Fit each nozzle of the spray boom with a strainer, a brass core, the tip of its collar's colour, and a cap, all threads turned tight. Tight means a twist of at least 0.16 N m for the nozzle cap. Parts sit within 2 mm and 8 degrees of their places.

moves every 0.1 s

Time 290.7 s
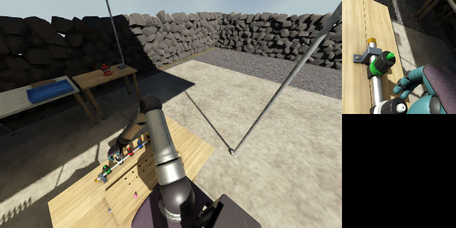C542 R403701353502600502404503472043t515518624i523576625m506575625r490540566l479539560e480578353

R501499501498433499500
R501499501498433499500
R501499501498433499500
R500499501498433499500e457538491
R500499501499433498500
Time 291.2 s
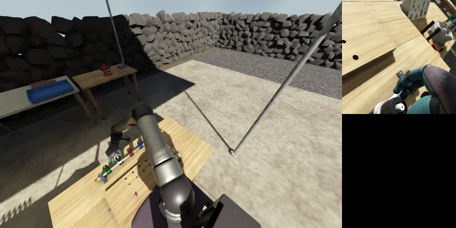C542 R404701353501600501472502404043t515518624i523576625m506575625r490540566l479539560e467591352

R499499500499435498500
R499499500499444499500
R499499500499457499500
R499499500499474499500
hold
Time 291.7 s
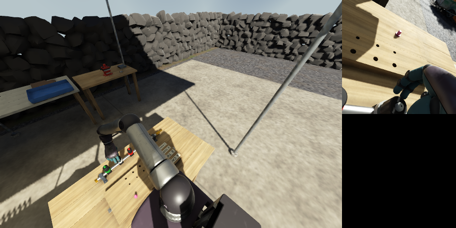C542 R404701353502600501545500411043t515518624i523576625m506575625r490540566l479539560e453600345

R500499500500496500500
hold
hold
hold
R501500499t500505500i501495500m500495500
R501501499
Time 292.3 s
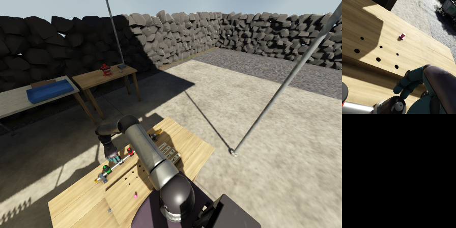C542 R404701353502600501549500413041t515519624i523575625m506575625r490540566l479539560e452601345

R501501499500503500500i500495500m500495500
R501500500500508500500t500504500i500495500m500495500
R501499500500518500500t500504500i500495500m500495500
R502499500501529501500t500504500i500495500m500495500
R502499500501544501500t500499500i500495500m500498500
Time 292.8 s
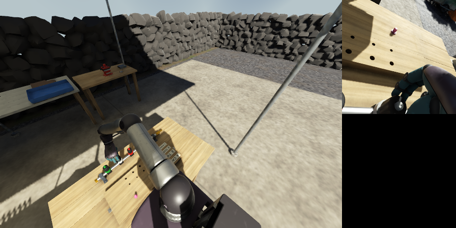C542 R404702353503600501532501405029t514523625i524568626m506567626r490540566l479539560e455600347

R502499500501556501500t502511498i499495499m500495498r500500499l500501499
R501499500501565501500t503523493i498491497m499490496r500500497l500500497
R501499500501568501500t504533488i498487495m499486493l501500497
R501499500501569501500m499486494r500500497l501500497e539465507
R501499499501569502500t504528491i498487496m500487495r500500497l501501497
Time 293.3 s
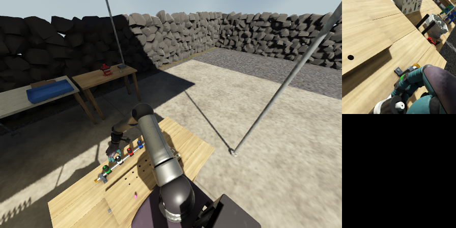C542 R403702353503600501446502416025t514525624i524566625m506566625r490540563l479539557e471587353

R501499499502569502500t504530490i498487496m500486495
R501499499502569501500t505531489i498486496r500500497l500500498
R501499499502569501500t505532488r500500497l500500498
R501499499502568501500l500500498
R501499499502568501500i497487496r500501497l500501498e510508508
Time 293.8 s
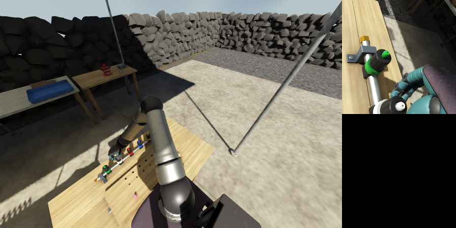C542 R403702353502600501400502502025t514525624i525565625m506566625r491540559l479540553e482579353

R501499499502568501500
R501499499502569500500e481519502
R501499499502568500500t506531489m500485494r499501499l500501499
R501499499502568500500
R501499499502568500500e455523488
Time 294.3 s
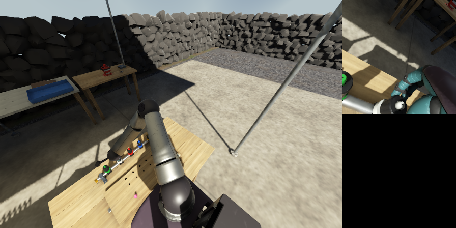C542 R403702354502600500448501585025t514525624i524566625m507566625r490542557l478541551e475585354

R500499498502569500500i498486495r500501499
R500499498502569500500
R500500498502568500500e462534488
R500499499502568500500
R500499499502569500500
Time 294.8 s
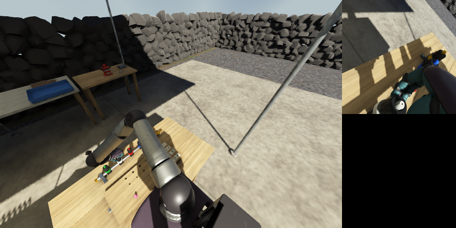C542 R404702353502600501544498590025t514525624i525566625m507566625r490542556l478541551e459597349

R500499499502569500500
R500500499502569501500
R500500499502568501500
R500499500501568501500
R500499500501568501500t507531488m499484493
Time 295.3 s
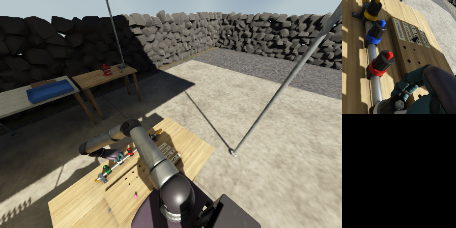C542 R404702353502600502600498510025t514526624i525566625m507566626r490542556l478541551e453610347

R500499500501568501500t506528490i497487496m499486494
R501499500501568500500t506529489i497486495m499485493
R501499501501568501500t505531489i497484495m499484493r500501500
R502499501501568501500
R502499501501569501500
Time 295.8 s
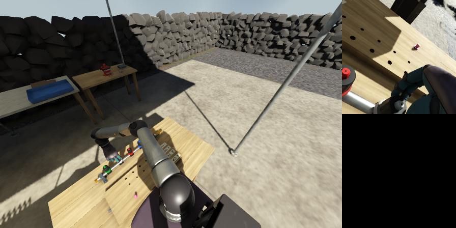C542 R404702353502600502562500421025t516526624i525566625m507566625r490543556l478541551e462617353

R502499500501567501500
R502499500501558501500
R502499500501545501500
R502499500500527501500
R502499499500513501500
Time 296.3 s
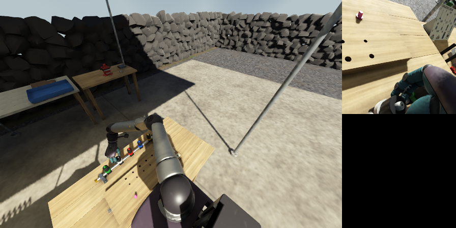C542 R403702353502600501489501401025t515526624i525566625m507566625r490543556l478541551e480616362

hold
hold
hold
R502498499501495500500t504524493i497489497m499488496
R502498499501489500500t501508498i499496499m500496499
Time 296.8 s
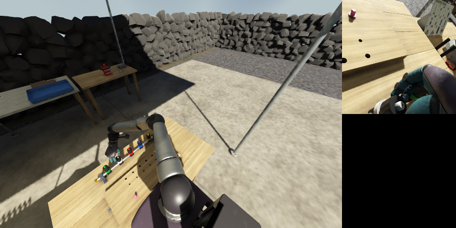C542 R403702353502600501485501401025t515525624i524566625m506566625r490543556l478541551e482615362

R502498499500476500500t500499500i500501500m500501500
R501499499500462500500t500497500i501503500m501503500
R501499499500448499500t500496500i501505500m500505500
R501499499499439499500t500492499i500510499m500509499r500498503l500499501
R501499499499435499500t500494500i499507500r500499503l500498505
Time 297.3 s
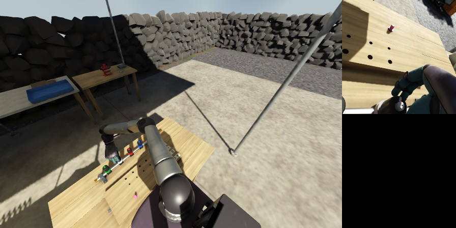C542 R403702353502600501540501409036t515520624i525572625m506572626r490543557l478541551e467618357

R501499499499433499500t500497500i499504500m500504500r500498506l500499504
R501499499499433499500l500499503
R501499500499432498500l500500502
R500499500500432498500t500501500r500500502
R500499500500432499500r500500502l501500502
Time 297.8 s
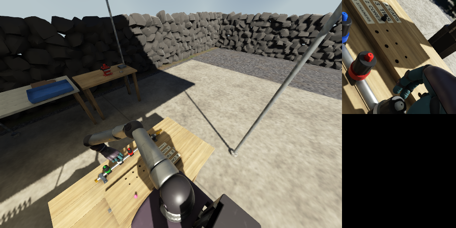C542 R404702353502600501598498483043t515517624i524576625m506576626r490541563l478540556e454614348

R501499500499432499500r500500502
R502499500499433499500r500500502l501500502
R502499500499433499500l500500502
R501499500499433499500r500499502e516471506
R501499499499433499500
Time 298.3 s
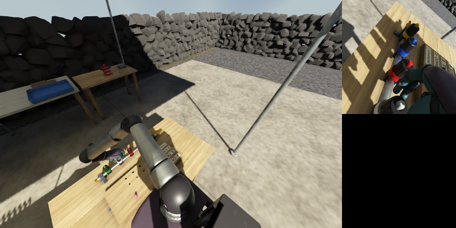C542 R403702354502600501568498573043t515518624i524576625m506576626r490541565l479539559e456601348

R501499499499433499500
R502499499499433499500
R502499499499433499500e536472512
R502499499498433499500
R502499499498433499500
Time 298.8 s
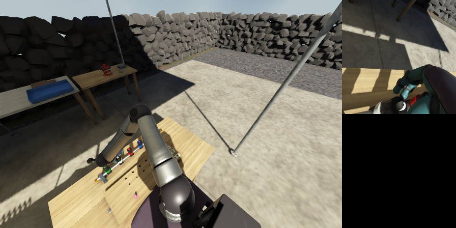C542 R403702353503600501476499597043t515518624i524576625m506576626r490540566l478539559e469588352

R502499499498434500500e544481512
R502499499498434500500
R502499500498433500500
R502499500499433500500
R501498501498433500500
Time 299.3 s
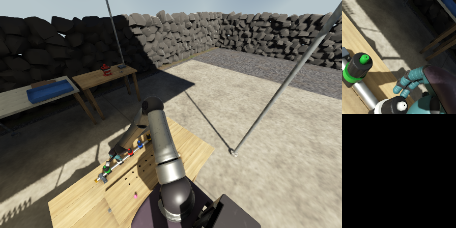C542 R403702353503600502406502533043t515518624i524576625m506576626r490540566l478539559e482580354

R501498501498433500500
R500498502498433500500e481505495
R501499502498434500500
R501499501498434499500
R501499501498434499500
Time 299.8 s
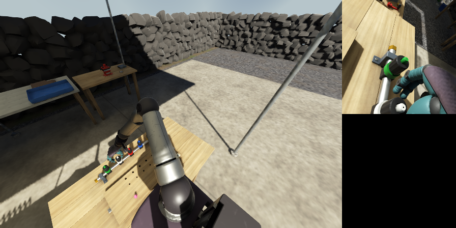C542 R403702353502600502421503439043t515518624i524576625m506576626r490540566l478539559e476582353

R501499501498433499500e462535496
R500499501498435499500
R500499501498444499500
R500499501499457499500
R500499500500474499500
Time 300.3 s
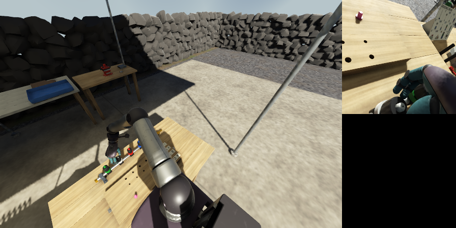C542 R404702353502600501497501400043t515518624i524576625m506576626r490540566l478539559e462595350

hold
R500499500500496499500
hold
hold
hold
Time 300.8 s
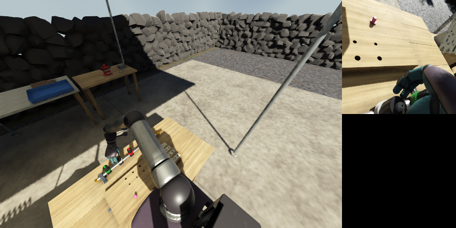C542 R404702353503600501508501400043t515518624i524576625m506576626r490540566l478539559e459597349

R500500499t500505500i500495500m500494500
hold
R501500499500503501500i500495500m500494500
R501500500500508501500t499504500i500495500m500494500
R501500500501518501500t499504500i500495500m500494500
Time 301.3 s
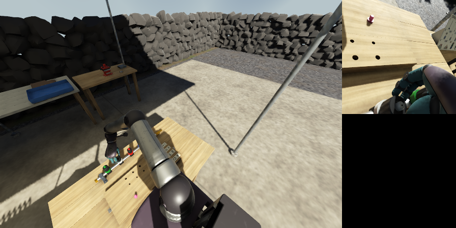C542 R403702353502600501502501400031t515523624i524569625m506568626r490540566l478539559e460596349

R501500499501529500500t500504500i500495500m500494500
R501499500501544501500t500499500i500495500m500500499
R502499500501556501500t502506498i499498499m500496498r500500499
R502499500501564501500t503519495i498493498m499491496r500500498l501500498
R501499500501567501500t504530490i498489496m499486494r500500497
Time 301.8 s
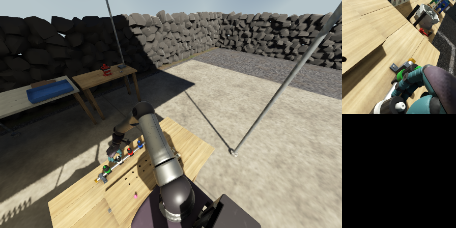C542 R403703353503600501436503423026t514524624i524566625m506565625r490540565l479539558e471587352

R501499500501569501500t504532489i498486496m499485494r500500497l501500497
R501498500502569502500r500500497
R501498499502569501500r500500497l500500498
R502499499502568501500r500500497l500500498e521502508
R501499499502568501500r500500497l500500498
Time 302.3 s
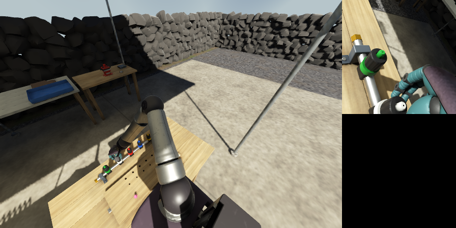C542 R403703353502600501401502514025t514525624i524565625m506565625r491540561l479540555e482579354

R502499499502568501500
R501499499502568500500r500501497l500501498
R501499499502568500500e467521497
R501499498502568500500
R501499498502568501500r499501499l500501498
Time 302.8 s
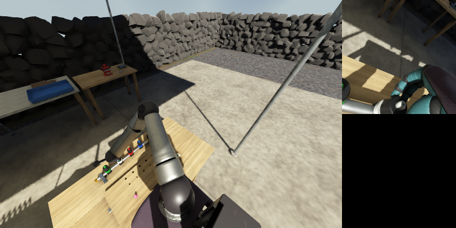C542 R403703353502600500458500591024t514526624i524566625m506565625r491540558l479541553e476588355

R500499498502568500500e455527487
R500499498502568500500
R500499499502568500500i498486495r500501499
R500499499502568500500
R500499499502568500500e473534489
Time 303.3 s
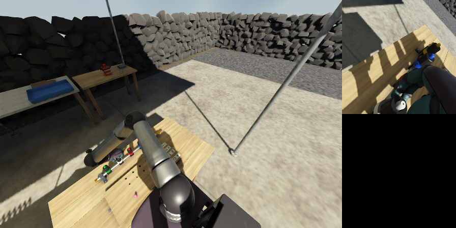C542 R404703353502600501554498584024t514526624i524565625m506565625r490542556l478541551e460599350

R500499499502568500500r500502499
R500499499501568501500
R500499499501568501500
R500499499501568501500
R501499499501568500500
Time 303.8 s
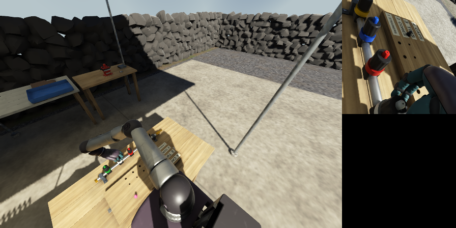C542 R404703353502600501600498499024t514526624i525566625m506566626r490543556l478541551e454612348

R501499500501568501500
R501499500501568501500
R501499500501568501500t503526492i497486496m500486495
R501499500501568501500t503520495i497489497m500489496
R501499499501568501500t506523493i497488496m500487495
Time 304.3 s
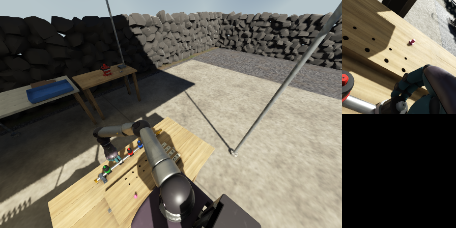C542 R404703353502600502553500415025t509526624i524565625m506567626r490543556l478541551e463619354

R500499499501566501500t509526492i497487496m499485494e554504527
R499499499501554501500t512530489i497486495m499483492
R500499500500540500500t515530490m499483493
R501499499500500500500t518529490
Rt521528490
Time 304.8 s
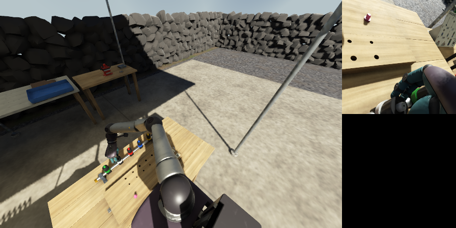C542 R403702353502600501505501400022t504528623i525564625m507565626r490543556l478541551e478619361

hold
Rt521529489i497486495
hold
Rt517529490m498486494
R502499500t510514497i498493498m499493497
Rt499500500i499500500m501500500
Rt500498500i500503500m501503500
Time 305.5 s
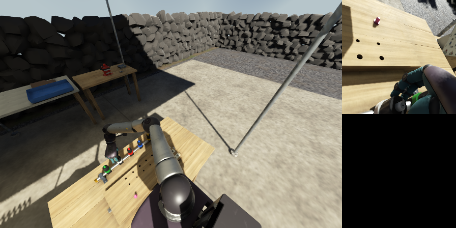C542 R404702353502600502512501401024t506526623i525565625m507566626r490543556l478541551e476619360

R501498500t501496500i500505500m501504500
R501497500t505489500i500512500m500512499r500498502l500499501
R501494500t508476500i499524500m499525499r500499504l500499503
R501488499500498500500t507479501i499520501m499521500r500498507l501497504
R501480499500494500500t505487501l501499506
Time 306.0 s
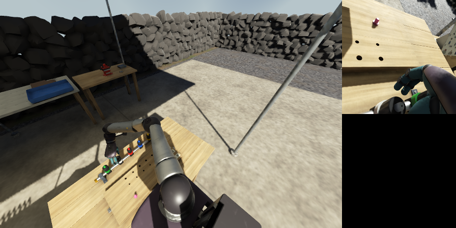C542 R404700353503600502512501401067t512506624i524587625m507588625r490542560l478540554e476618360

R501469499500487500500m500503500r500500504l500500504
R501459499500482500500t501500500r500500502l500500503
R502449498500478500500t501501500r500500502l500500502
R504442497499476499500
R507441495499475499500r500500502
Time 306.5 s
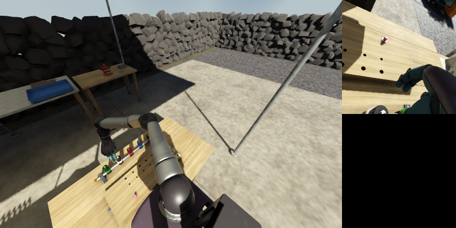C542 R404683353502600502536501407073t515503624i524591626m507591625r490541565l478539559e473609359

R509444494499476499500r500499501l500500501
R510453493500478499500r500499501
R509463493500482499500
R507475495500488500500
hold
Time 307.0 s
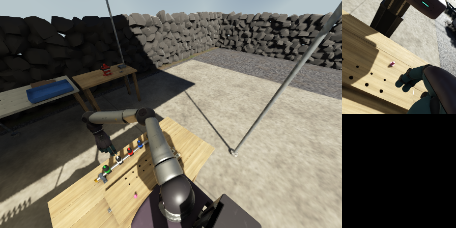C542 R407664350502600502562500422073t515503624i524591626m507591625r490540566l478539560e472598356

hold
hold
hold
hold
hold
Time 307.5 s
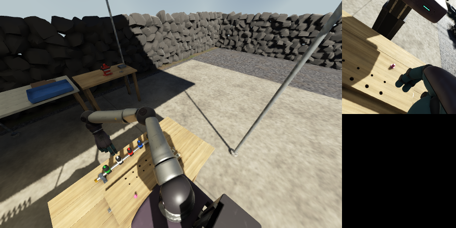C542 R408663350502600502564500423073t515503624i524591626m507591625r490540566l478539560e472597356

R502499499
hold
R502499499
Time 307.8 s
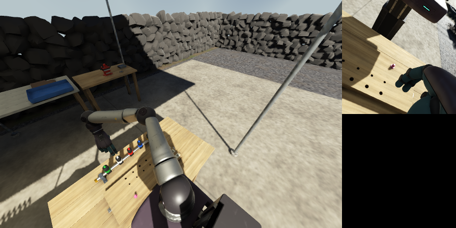C542 R408663350502600502564500423073t515503624i524591626m507591625r490540566l478539560e472597356

hold
hold
hold
hold
hold
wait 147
done
